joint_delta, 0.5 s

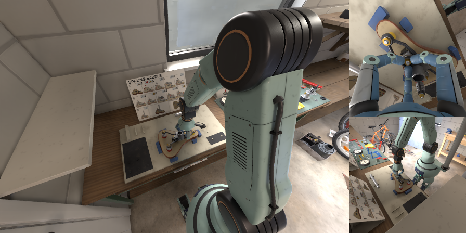R joints 2 18 127 0 28 -110, 366 -14 92, 0 0 -100, -31 95 0, 16, tips 0 -16 132, 16 6 133, -12 9 132. Torso joints 283. Base. Head -22 51. Camera 43 182 709, 59 -23 -77, -37 -93 0

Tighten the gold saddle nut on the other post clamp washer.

R500500500500500503484t500512495i485493492m513492493 E500500
